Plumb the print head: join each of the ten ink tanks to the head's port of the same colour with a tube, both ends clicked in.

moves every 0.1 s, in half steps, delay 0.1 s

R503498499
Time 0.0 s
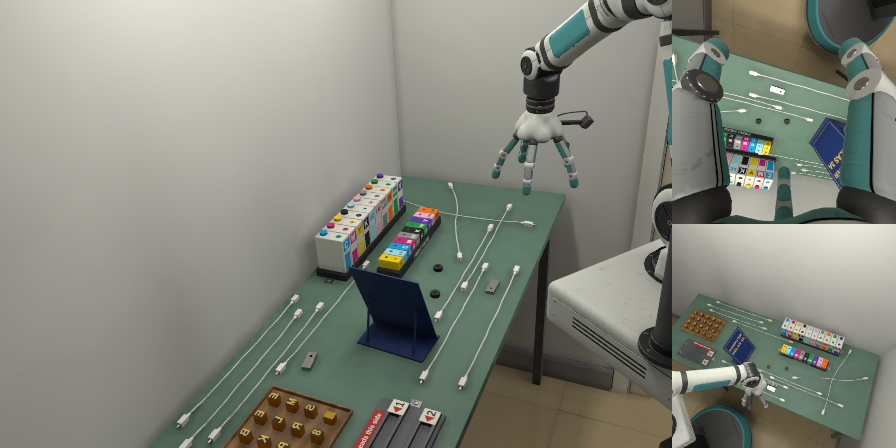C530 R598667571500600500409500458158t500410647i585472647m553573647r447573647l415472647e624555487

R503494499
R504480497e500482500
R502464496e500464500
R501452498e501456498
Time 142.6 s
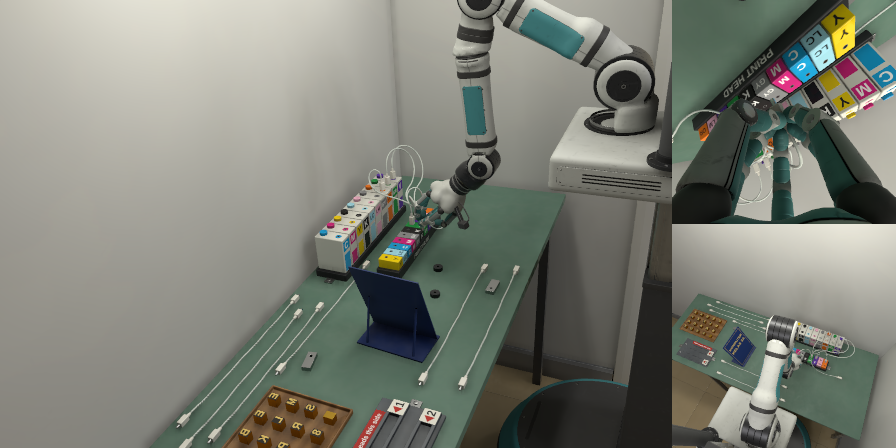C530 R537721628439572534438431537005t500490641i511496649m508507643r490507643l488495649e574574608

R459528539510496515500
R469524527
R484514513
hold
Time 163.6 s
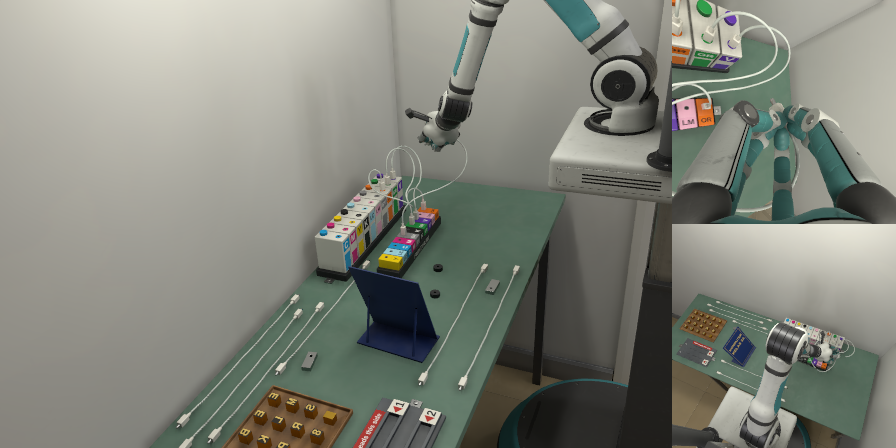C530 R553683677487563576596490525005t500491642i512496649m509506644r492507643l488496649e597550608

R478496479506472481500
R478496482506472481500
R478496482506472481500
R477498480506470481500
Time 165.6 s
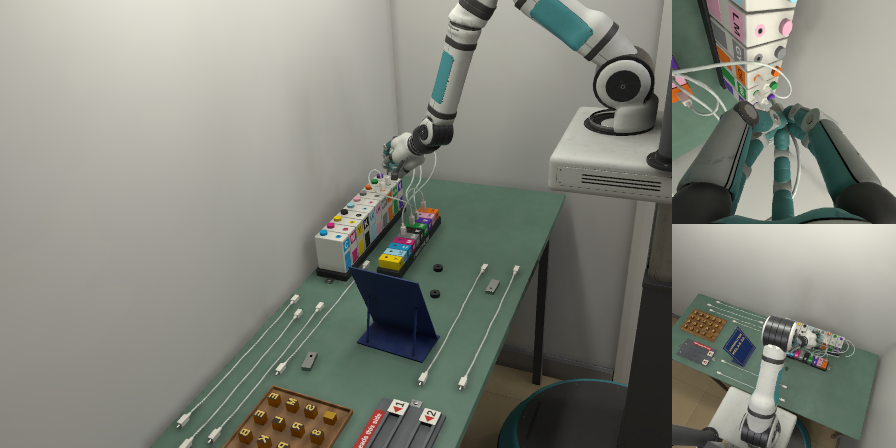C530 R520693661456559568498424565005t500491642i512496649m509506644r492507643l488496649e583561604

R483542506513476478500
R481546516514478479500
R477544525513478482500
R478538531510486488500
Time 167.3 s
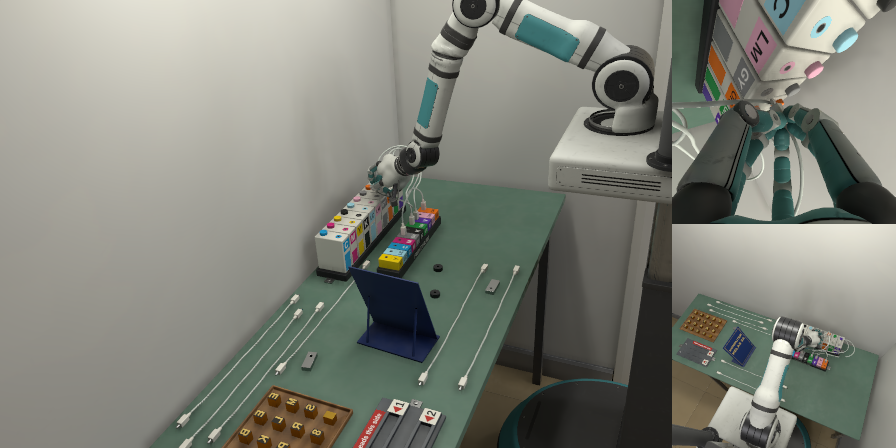C530 R510709668452559565467419549005t500491642i512496649m509506644r492507644l488496649e574577612

R506514499504500503500
R505514497
R505512497504500503500
R506514499
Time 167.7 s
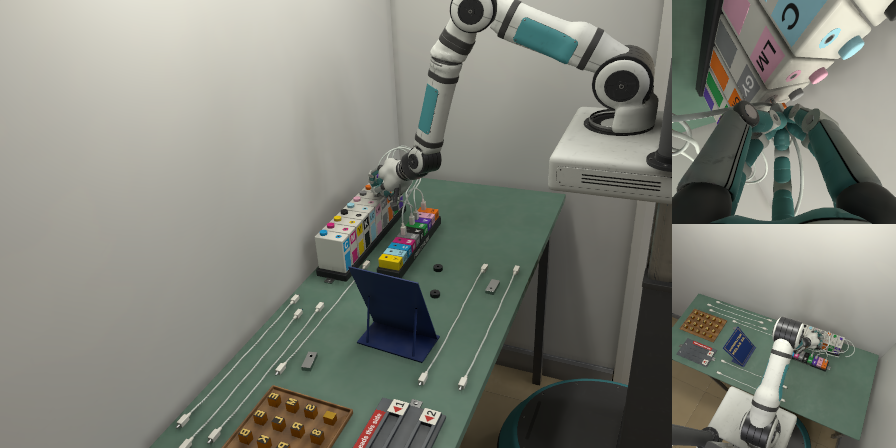C530 R510712668451557566468418547004t500491642i512496649m509507644r492507644l488496649e572580612

R506514499m488489491r511489491
hold
Rt500504498
Rl525507483
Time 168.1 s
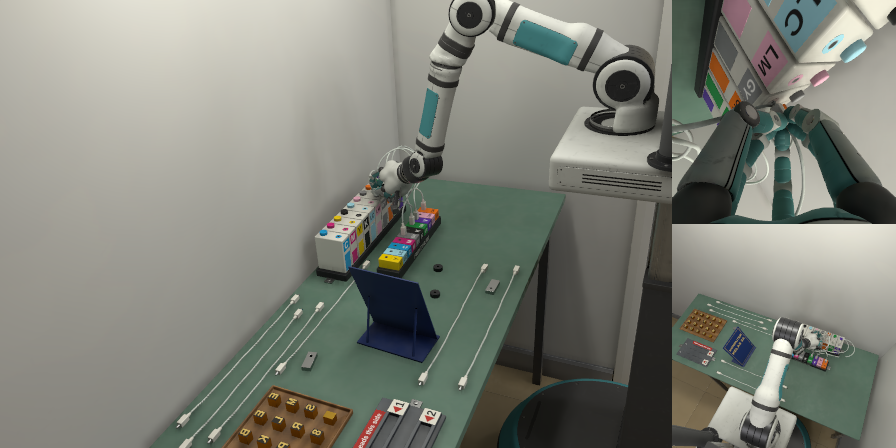C530 R510713667450555567470416546004t500492641i512497649m509507644r492508644l488497649e571582612

R506510499499500498500t500506496i470509479m486486487r513486488l529508479
R508516498500500500500t500511493i463511472m482480481r517480482l535510472
R510522497500500500500t500512492i462512470m482479480r517479481l536510471
R512526496502500499500r518479480l536510470
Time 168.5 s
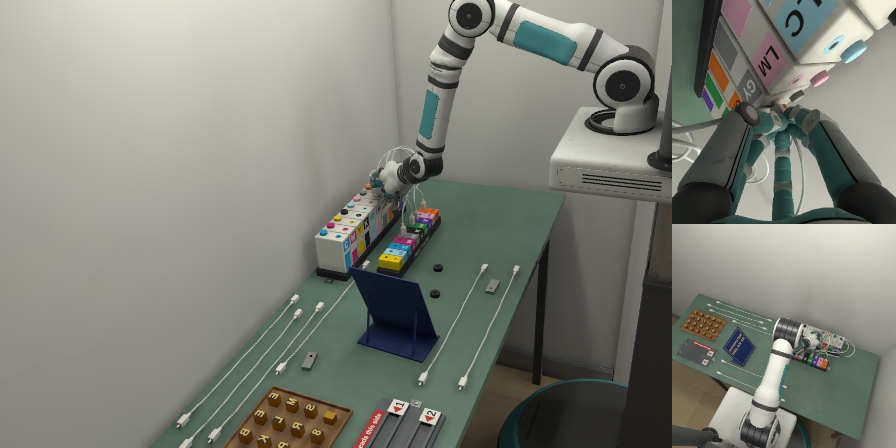C530 R510713667450554568470416545004t500493641i512497649m509508644r492508644l488497649e571583612

R512530496502500499500i461511470m481478479l537510470
R512532496500500500500i460511470
R513530498t500504498
Rt500503498i459512469
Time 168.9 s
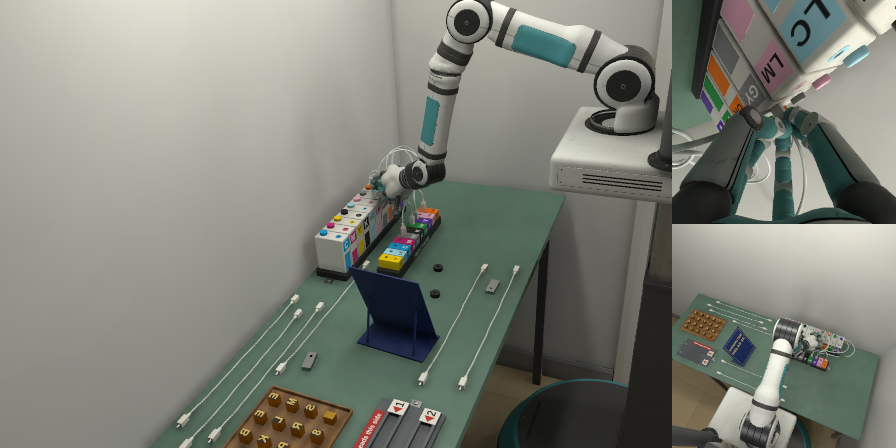C530 R511715667449550570472413541000t500500637i511498650m509508645r492509644l489498649e569586612

Rt500503498i458512469m481477478r518477479
Ri457512470l538509471
Ri457512469m481476478l539509471
Rt500504497i456512468r519476478l541509471
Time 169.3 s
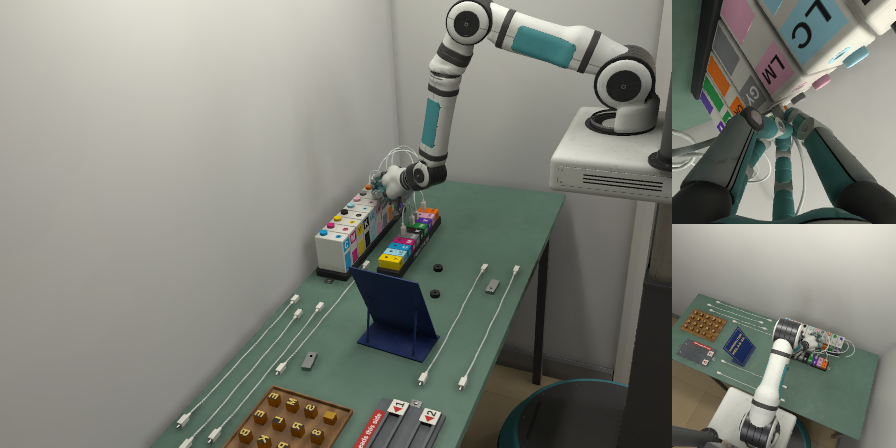C530 R511715667448548570473413541001t500501637i511499651m508509645r492510645l489499649e569587612

Rm481475477
Rt500503498r519475477l542509470
Ri455511467m480474476r519474477l543508469
Rt500503498l543508469
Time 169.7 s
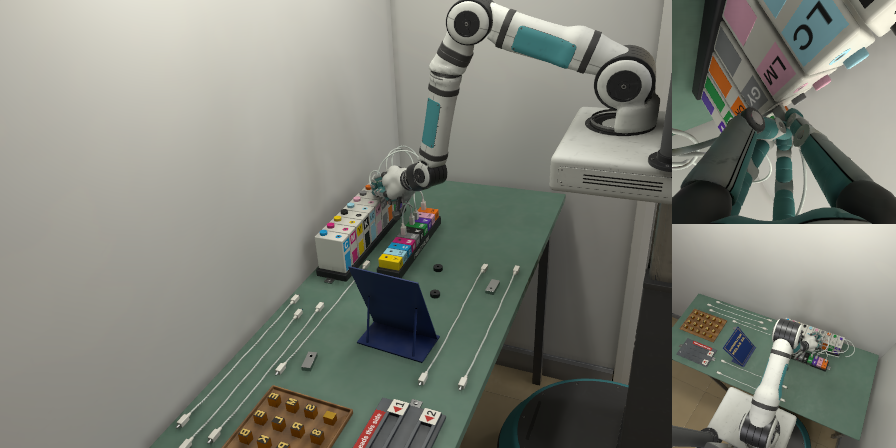C530 R511715666448549570473413541003t500502636i511501652m508511646r492511646l489501651e569587612

R506520504492502493500m480473475r519473476l544509469
R502510508486502489500t500504498i454510466l544509468
R502508508486500489500r519473476l545509468
R504510507t500505497m479473475l545509467
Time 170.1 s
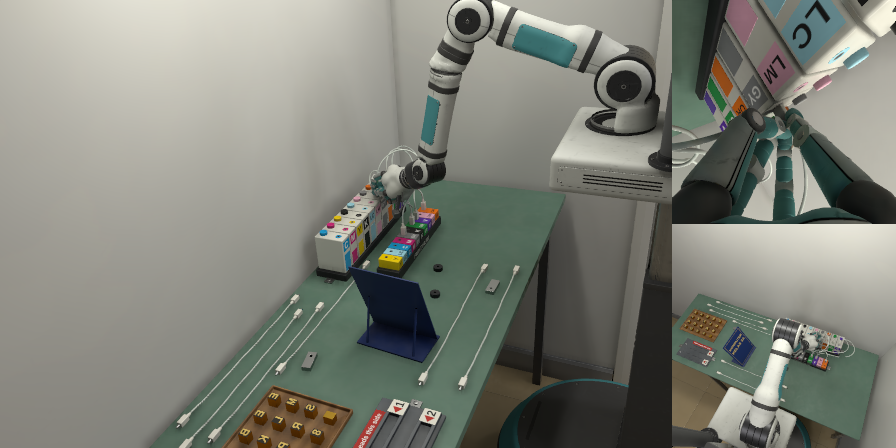C530 R511715666450553568471415544002t500502637i511500652m508510646r493510646l489501652e570584612

Ri454512465
R501500502500500500500t500506496m479473475r519473475
Rl545510466
hold
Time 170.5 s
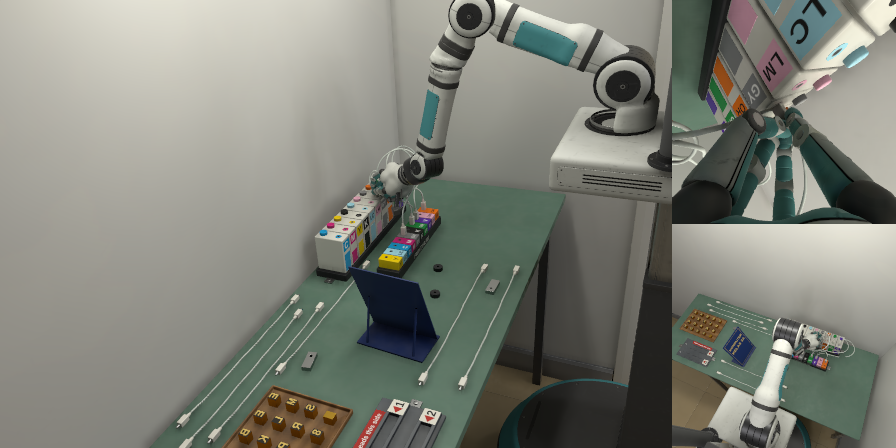C530 R511714667450555567469417546000t500501638i511499652m508509646r493509646l489500652e571583612

Rt500507495i453513465
Rr520474475l546511466
Ri454513465r519474475l545511466
R499498507496500497500t500501499i465510476m484481483r514481483l535508477
R496494511494500496500t500490504i487502490m495495494r504495494l512501490
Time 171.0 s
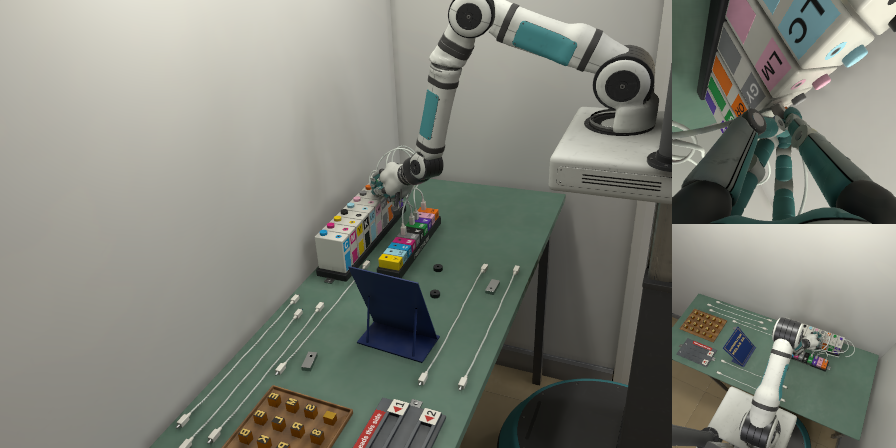C530 R511714667451555567469417546000t500501639i511498652m508508647r493509646l489499652e571583612

R505488502t500482507i505497495m502506500r497505500l493495497
R516482487t500490508i499500494m498502501r501501501l501498494
R529466468500500500500t500492505i501500494m499506502r499504503l499499494
R535458458t500495502i505499498m501505501r497504501l496499497
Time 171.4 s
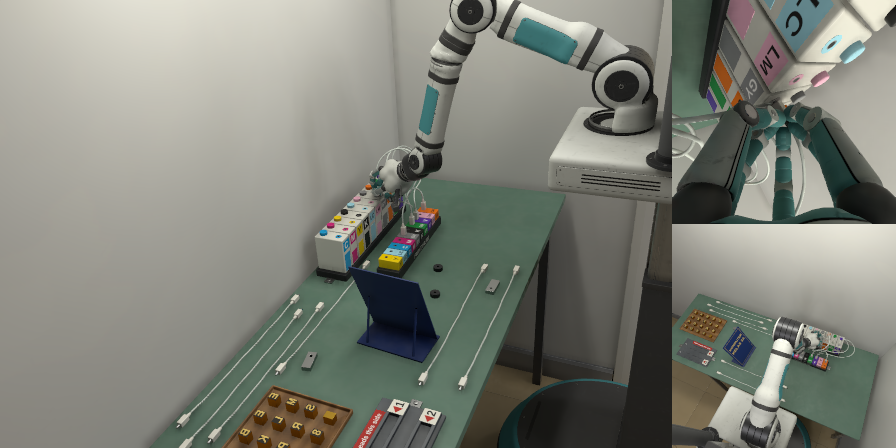C530 R511712666452558566468418548010t500487645i513496648m509510646r492510646l487496648e572579611

R523472470t500491500i508497500m505507500r495507500l492497500
R509492491i508497501m505506500l492497501
Rt500495500
hold
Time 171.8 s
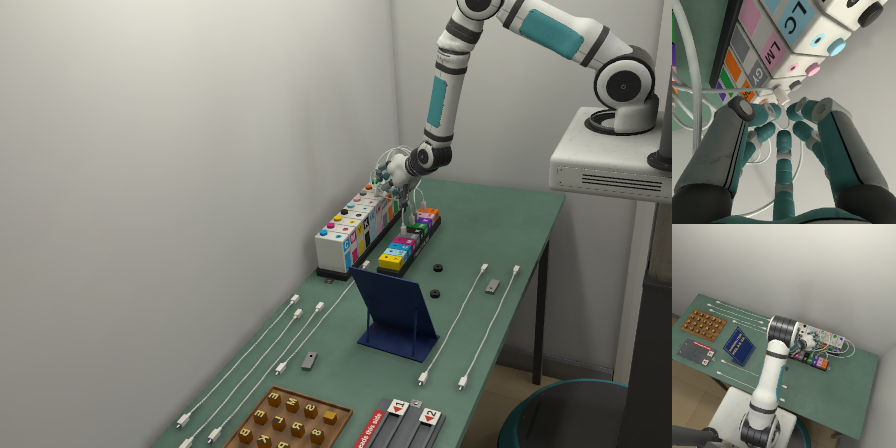C530 R516706660452558566468418548023t500480647i519494646m511516647r489516647l482494646e575573607

R504498500r499501500
R511500495504494494500
R517504489507488487500
R519506488509482482500
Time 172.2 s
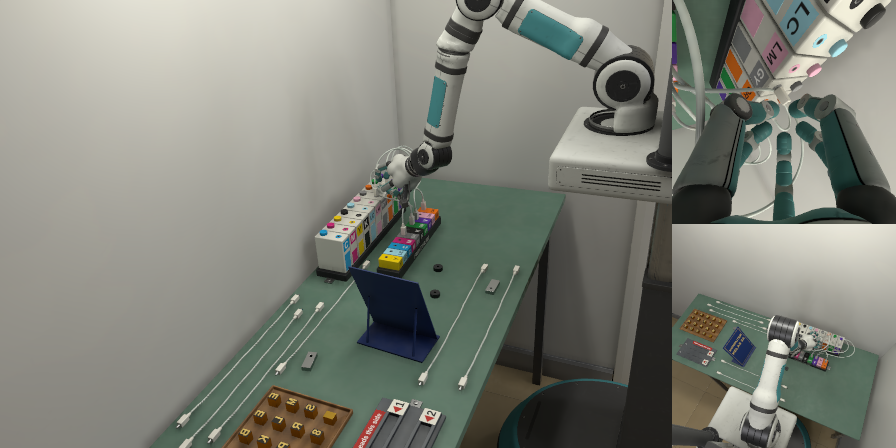C530 R517707660452558565465419546028t500478647i521493646m513518647r487518647l479493646e575573607

R516506492512478479500
R515508495512478479500
R515508495512478479500
R514508493512476479500
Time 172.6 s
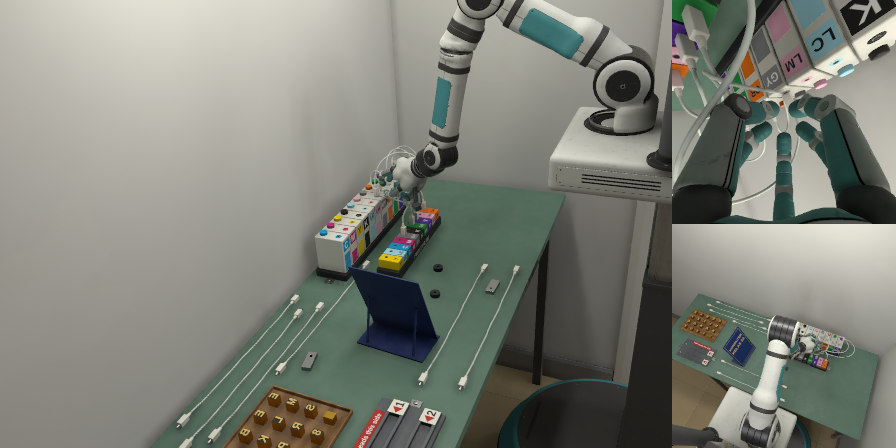C530 R520708657451560563447422533028t500478647i521493646m513518647r487518647l479493646e575572608

R513508494512476479500
R513508496513478478500
R515510495512478480500
R515512495511478481500
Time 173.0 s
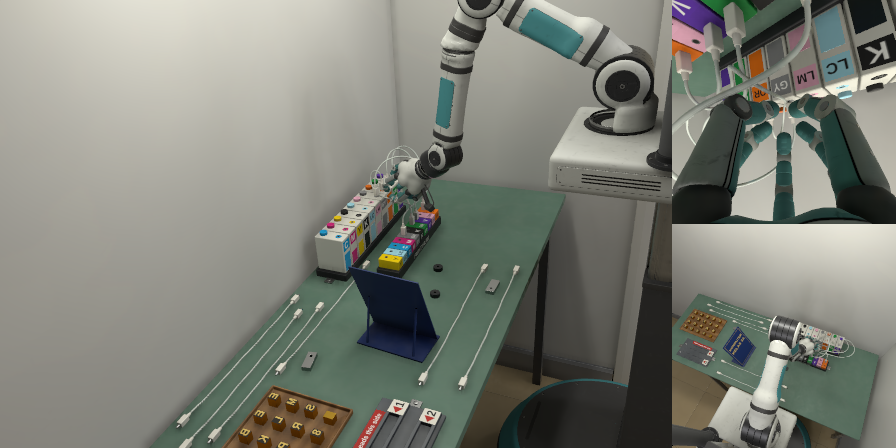C530 R522711656450563560430431515028t500478647i521493646m513518647r487518647l479493646e576572609

R512514496508482485500
R508508498505490493500
hold
hold
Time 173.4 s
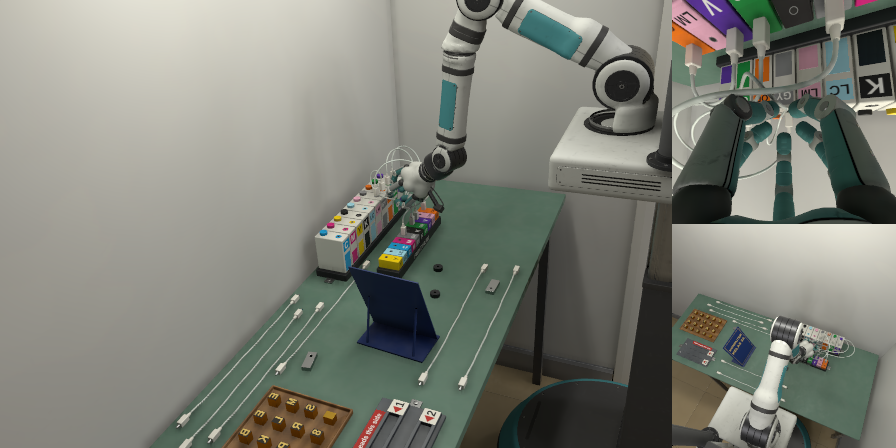C530 R524713655450564558422438501028t500478647i521493646m513518647r487518647l479493646e575573610

hold
hold
R496508509
R488516517
R486520521
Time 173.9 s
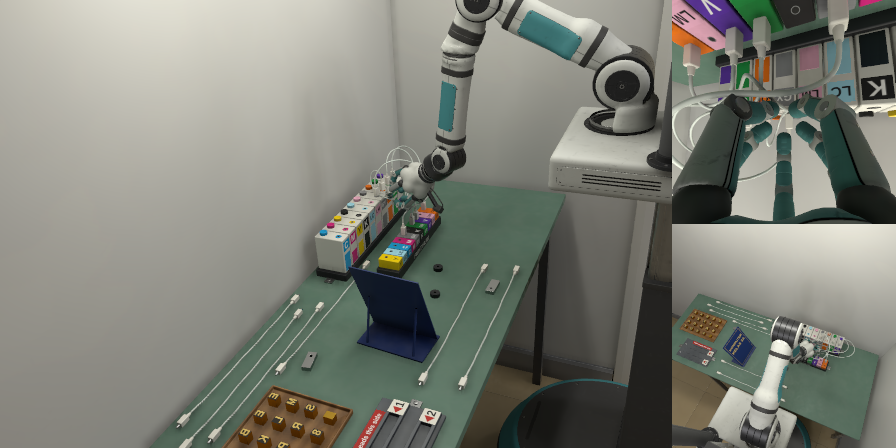C530 R523715656450564558421438501028t500478647i521493646m513518647r487518647l479493646e575574610

R486520521
R486520521
R487516518500502500500
R494508510
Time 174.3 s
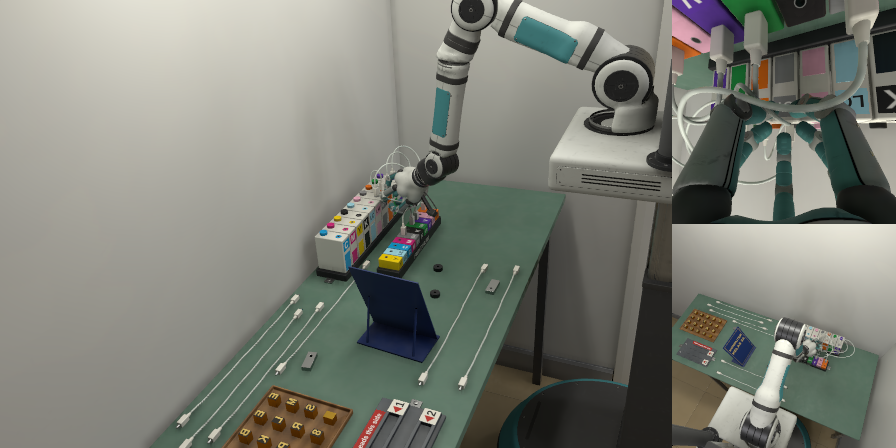C530 R520720660450564558421438501028t500478647i521493646m513518647r487518647l479493646e573580613

R500500504
hold
R503500501t500504500i497501500m498496500r502497500l502501500
Rt500505500i496502500m497495500r503496500l504502500
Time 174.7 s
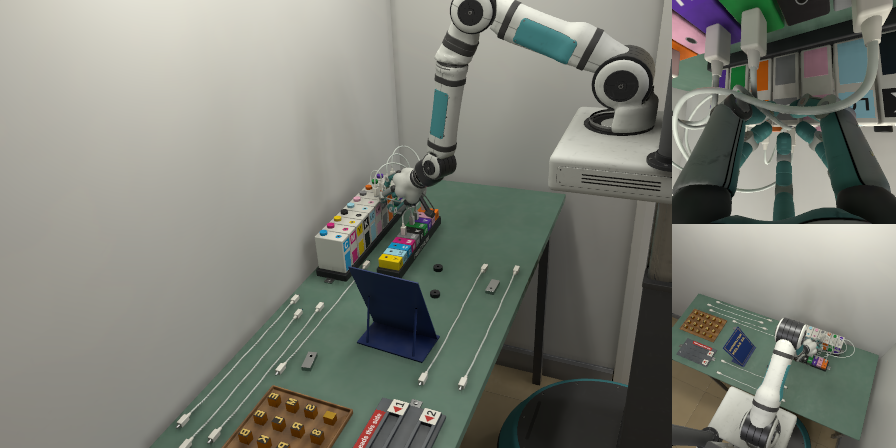C530 R519720661450564558421438501028t500478647i521493646m513518647r487518647l479493646e573581614

Rt500505500i496502500m497495500r503496500
Rt500505500i495502500m496495499r503495500l504502500
Rt500505500i495501500m496495500r503495500l504501500
Rt500505500i495501500m496495500r503495500l504501500
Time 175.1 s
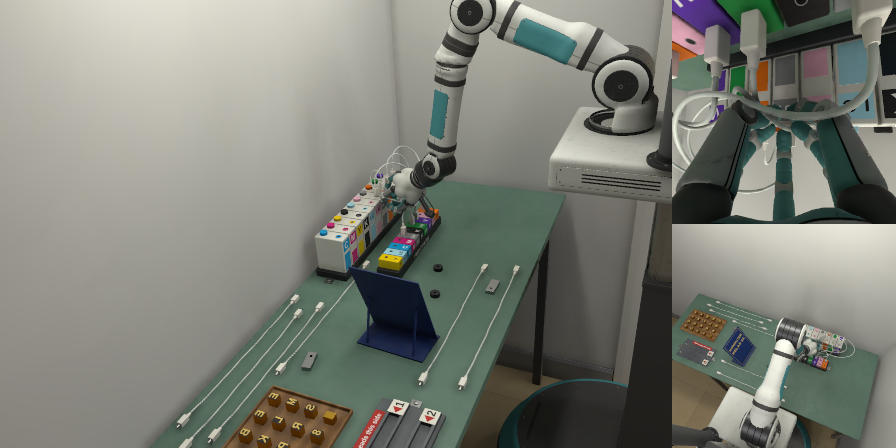C530 R519721661450564558421438501016t500485647i516495647m509512647r490513647l483495646e573581614

Rt500505500i495501500m496495500r504495499l505501500
Rt500505500i495502500m496495499r505495499l505501500
Rt500505500i495502500m494493501r506494499l505502500
Rt500506499i494502499m494493500r507493500l506502499
